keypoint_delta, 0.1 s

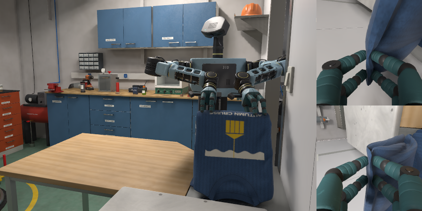R 198 194 1060, -22 52 -83, 14 86 50, 3, tips 18 -7 131, 19 11 130, -19 10 131, -19 -9 131. L 387 194 998, 5 52 -85, -3 86 52, 2, tips 19 9 129, 19 -10 131, -19 -9 131, -19 9 130. Base. Camera 493, 0 16 99, 100 0 0

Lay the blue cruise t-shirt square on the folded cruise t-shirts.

R501503506501507503500499499t501517491i500476488m500474486r500525485 L502503505501499499500507504t500485492i500526486m500527484r500475486 B500500500
